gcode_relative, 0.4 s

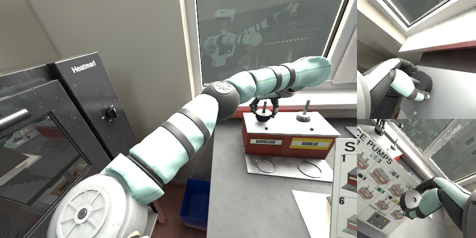R 634 -241 295, -1 1 -100, 83 56 0, 47, tips 14 9 105, 19 69 105, 6 69 105. L 679 283 160, 1 -1 -100, 8 -100 1, 51, tips 12 -5 104, 20 -68 105, 6 -69 106. Base. Head 54 26. Camera 162 73 497, 43 73 -54, 79 -59 -17

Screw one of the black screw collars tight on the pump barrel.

T1 G91 G1 X-0.5 Y0.1 Z0.3 A0.0 B0.0 C0.0 S32.1
T2 G91 G1 X-0.5 Y1.0 Z-0.1 A0.1 B0.0 C-8.5 S32.5
T2 M100 (thumb) 1.0 -21.4 -2.1
T2 M100 (index) -0.9 8.6 -0.9
T2 M100 (middle) -0.9 7.1 -2.5
